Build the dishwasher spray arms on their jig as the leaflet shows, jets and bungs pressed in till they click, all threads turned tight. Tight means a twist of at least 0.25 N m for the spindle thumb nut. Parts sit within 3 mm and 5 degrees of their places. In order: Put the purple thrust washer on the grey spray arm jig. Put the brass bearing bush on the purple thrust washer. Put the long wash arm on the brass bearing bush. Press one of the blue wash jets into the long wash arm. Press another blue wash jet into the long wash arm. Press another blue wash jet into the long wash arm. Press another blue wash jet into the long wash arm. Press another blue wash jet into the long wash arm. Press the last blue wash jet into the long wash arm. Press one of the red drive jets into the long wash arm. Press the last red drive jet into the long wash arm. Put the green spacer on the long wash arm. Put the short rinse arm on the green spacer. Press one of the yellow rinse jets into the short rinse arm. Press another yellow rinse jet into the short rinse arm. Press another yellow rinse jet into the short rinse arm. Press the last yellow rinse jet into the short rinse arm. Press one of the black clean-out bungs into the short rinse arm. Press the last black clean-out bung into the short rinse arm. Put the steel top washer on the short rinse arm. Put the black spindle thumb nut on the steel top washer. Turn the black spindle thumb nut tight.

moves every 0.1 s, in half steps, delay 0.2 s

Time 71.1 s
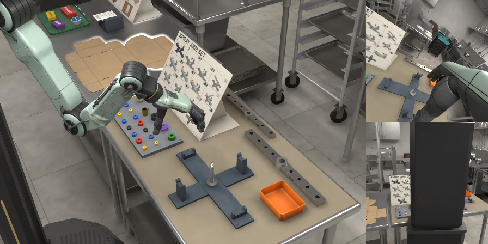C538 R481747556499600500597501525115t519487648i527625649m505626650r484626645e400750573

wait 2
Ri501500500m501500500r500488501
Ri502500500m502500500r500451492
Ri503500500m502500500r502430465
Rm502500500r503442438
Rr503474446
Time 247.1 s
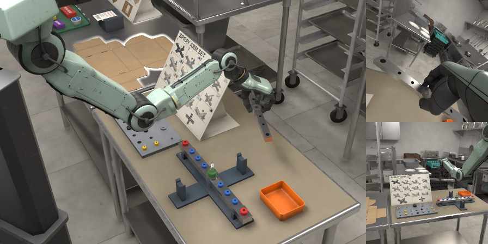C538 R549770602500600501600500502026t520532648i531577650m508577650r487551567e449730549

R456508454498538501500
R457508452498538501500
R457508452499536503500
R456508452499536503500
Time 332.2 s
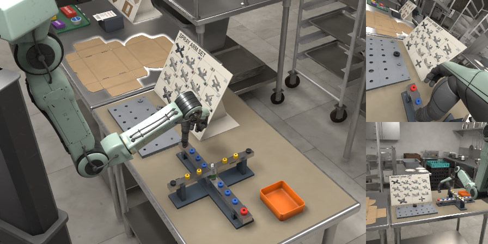C538 R488785595489599503536502593070t519508649i531598650m508596650r486548580e414748524

R448510591501494493500t500510500i500495500m500495500
R448512591502494495500t500510500i500496500m500496500
R448514591502494495500t500500499i500497500m500498500
R450516590502494495500t500504499i500495499m500496499r500500498
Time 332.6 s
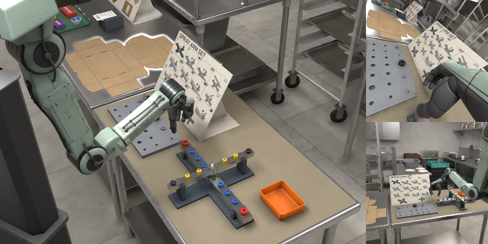C538 R476787615493600501532501595049t519521649i531589650m508588650r486548580e413748528

R450520590500496496500t500501500i500499500m500499500r500501500
R450522590499496494500t500504500i500501500
R453522584502496495500i499500500m501500500r500500501
R459524572503496496500t501507499i499497499m500497499r500500498
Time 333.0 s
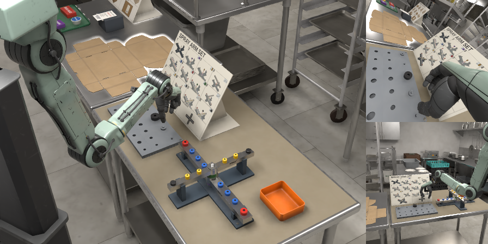C538 R464792637498600499528501596043t519524648i531586650m508586650r486549579e413747535

R469524557501496497500t500501500i500501500m500501500r500499500
R478524542r500500501
R484518527
R492512515
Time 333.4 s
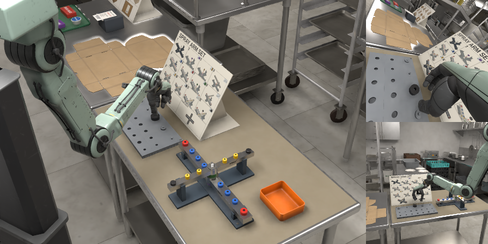C538 R457797648500600499526501596041t520526648i530586650m508586649r486548579e414745542

R499504507
hold
R500500500
hold
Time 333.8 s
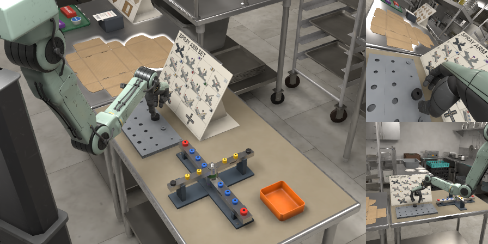C538 R456798650500600500526500596042t520525648i531587650m508587650r486549580e414745543

hold
hold
R495506504
R490512511
R490516511
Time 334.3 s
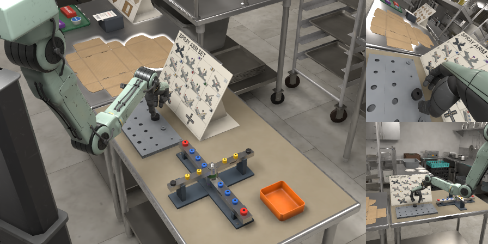C538 R456799650500600500526500596042t520525648i531587650m508587650r486549580e414745543

R491520509
R495524504
R498528501
R500528500
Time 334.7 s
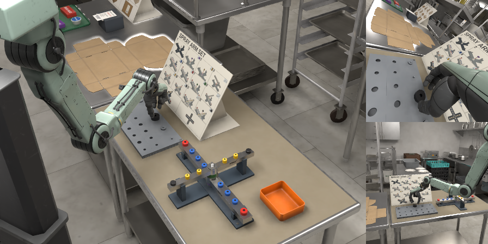C538 R454803652500600500526500596042t520525648i531587650m508587650r486549580e413744544

R500524500t500501500i500498500m500499500
R500518500t500504500i500495500m500495500
R500512500i500495500
Rt500504500i500495500m500495500
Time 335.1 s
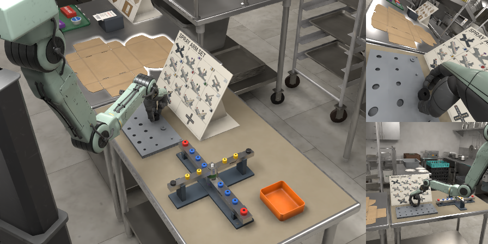C538 R454808652500600500526500596041t520526648i531586650m508586650r486549580e413744545

Rt500503500i500495500m500495500
Rt500503500i500495500m500495500
R500502500t499500500i500499500m501500500
Rt500508499i500497499m500498499r500500498
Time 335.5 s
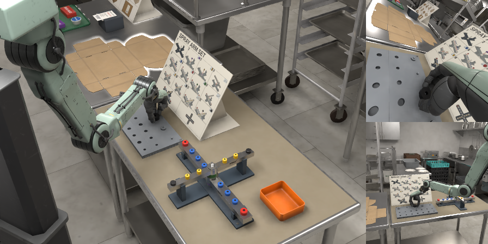C538 R454809652500600500526500596032t520529649i531580650m508580650r486549580e413744545

Rt501515497i499494498m500495498r500500496
Rt502519495i499492497m499492497
Rr500500496
R500498500t502519495i499490497m499490496r500500497
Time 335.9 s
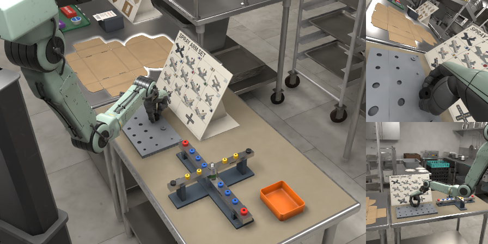C538 R454810652500600500526500596029t519531649i531579650m508580650r486549577e413744545

R502488499m500490497r500500497
R503476496r500501497
R508456485i498490498r500501497
R517440470500498500500
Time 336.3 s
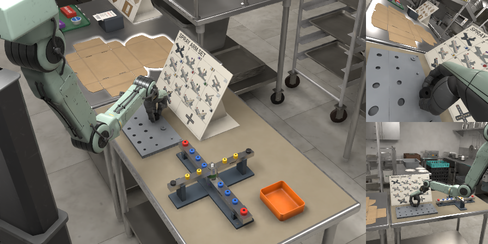C538 R454808652500600500526500596028t520532648i531578649m508580650r486549573e413744544

R527436450500494500500r500501497
R539440433500492500500
R545450421498490501500
R549458415498488501500r500501498
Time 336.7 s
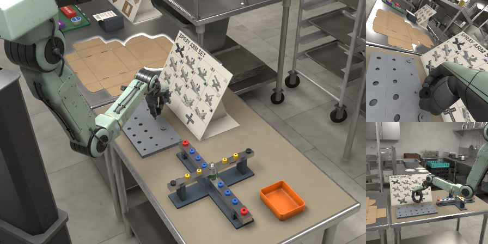C538 R460794642500600501523499597029t519532648i531578650m508580650r486550569e413746538

R550466414498486501500
R550470414498486501500
R550476410497488499500
R552480409497488499500
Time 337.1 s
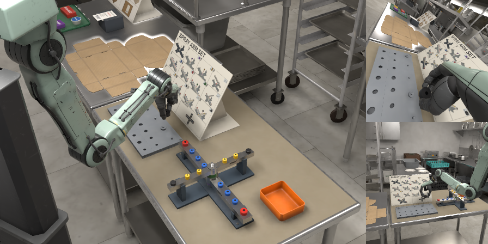C538 R470786625500600501515499599029t519532648i531578650m508580650r486551567e414747531

R552482409498488501500
R552484409498486501500
R552488409496486502500
R552490409496488500500
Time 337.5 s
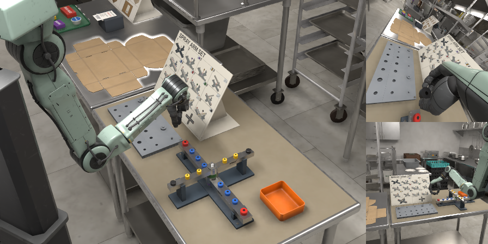C538 R481782606500600501505499600029t519532648i531578650m508580650r486551567e416747527

R553492411497488499500
R552496409498488501500
R553500406498488501500
R554502408498488501500
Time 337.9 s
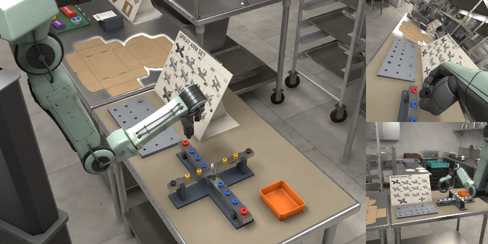C538 R492780586500600501496499600029t519532648i531578650m508580650r486551567e423746524

R549506417497488499500
R545508426497490499500
R536508436
R526508452
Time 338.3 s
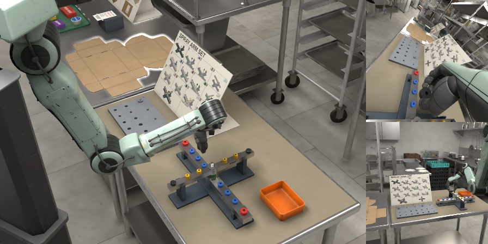C538 R504781567500600501487499599029t519532648i531578650m508580650r486551567e432744521

R517508470
R509506482498498501500
R505502491
hold
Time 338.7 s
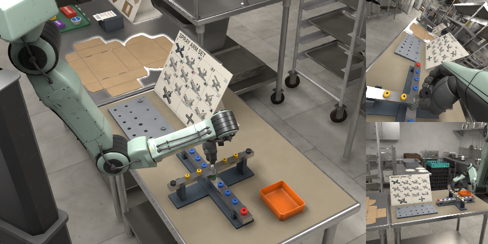C538 R509782558500600501486499599029t519532648i531578650m508580650r486551567e435743519

hold
Rt503518495
hold
hold
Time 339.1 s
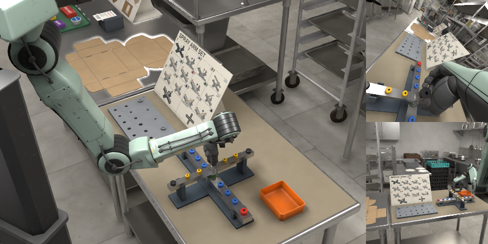C538 R509782557500600500485500599029t520531648i531578650m508579650r486551567e435743519

R500506500
R500510500
R498512501
R498512501
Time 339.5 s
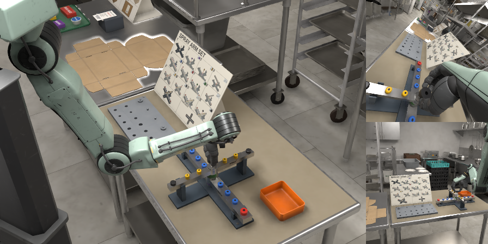C538 R509784557500600500485500599029t520531648i531578650m508579650r486551567e435743519

R499512498
R500512500
R500510500
R500508500
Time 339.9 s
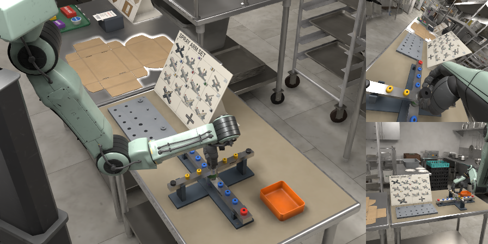C538 R509786557500600500485500599029t520531648i531579650m508579650r486551567e435743519

R502504499
hold
R502504499
hold
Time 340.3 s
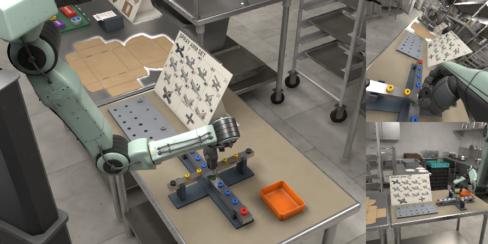C538 R509787557500600500485500599029t521531648i531579650m508579650r486551567e435743519

R502504499499504498500
R502504499499516498500
R503504501500532500500
R503504501500556500500t501518496
R503504501500578500500
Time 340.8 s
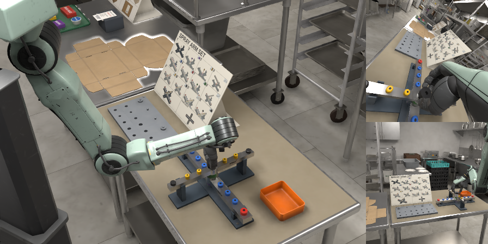C538 R509787557500600500493500600029t521531648i531579650m508579650r486551567e431744519

R503502501500582500500
R502502499499578498500
R502502499499574498500
R502502499501566497500
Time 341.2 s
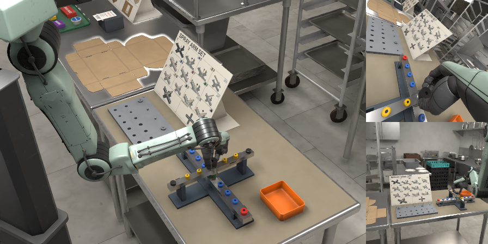C538 R509787557499600500546500589029t521531649i531578650m508579650r486551567e415748518

R504502498501562497500
R504502498499560498500
R502502499499560498500t500518495i499492498m499492497
R502502499499560498500
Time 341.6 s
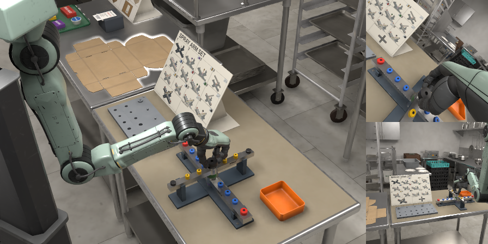C538 R509787557500600500583500555029t521531649i531578650m508578650r486551567e405749517

R502502499500558500500
R501502497502558499500
R501502497499560498500
R502502499500560500500
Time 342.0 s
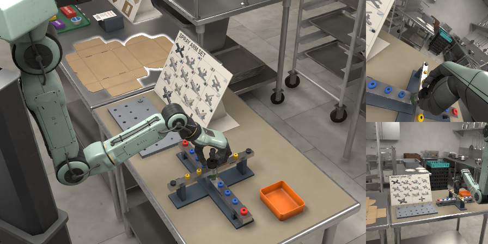C538 R509787557500600501600500508029t520531648i531578650m508579650r486551567e402749517

R502502499500560500500
R501502497498564501500
R501502497498570501500
R502502499501574502500
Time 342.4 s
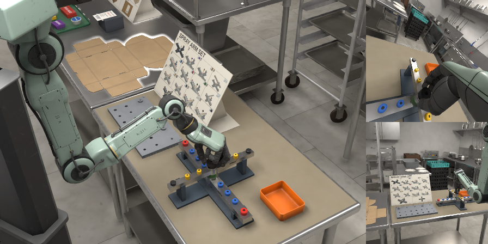C538 R509787557501600500595500467029t520531648i531578650m508579650r486551567e408749521

R501502497501580502500
R501502497499582503500
R501502497499566503500
R499502498499544503500t502515497i499494498m500494498
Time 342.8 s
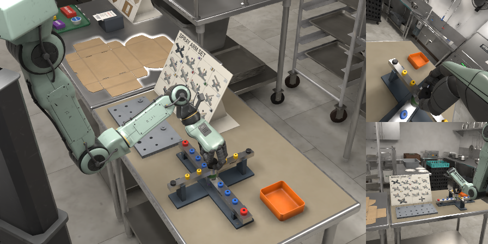C538 R509787557501600501561500420029t519530648i531577650m508578649r486551567e420746531

R499502498499520503500t501506499i500498499m500498499
R499502498499498503500t501500500i500501500m500501500
R499502498498482501500t500499500
R500502500500470500500i500501500m500501500
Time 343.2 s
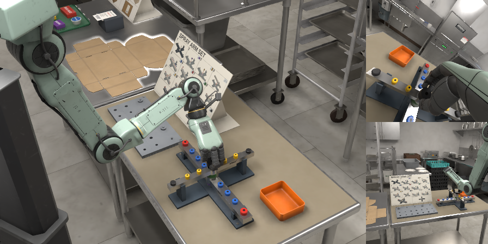C538 R509787557500600500537500407030t519530649i531578650m508579650r486551567e425744534

R500502500501448502500t499500500i500501500m500501500
R499502498500426500500t500498500i500503500m500503500
R497500499500420500500t500496500i500507500m500506500r500499503
R497498499500422500500r500497507
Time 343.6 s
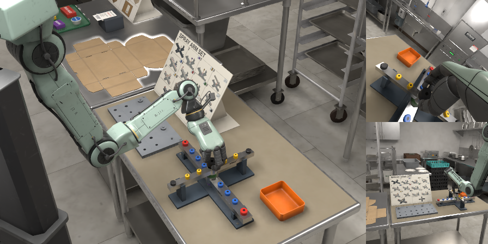C538 R510788557499600500564500423033t519528649i531579650m508580650r486551567e416747528

R500498500501426497500t500499500r500497508
R501500502501432497500t500501500r500498507
R501498502502438499500r500500505
R500498500502440499500r500500504
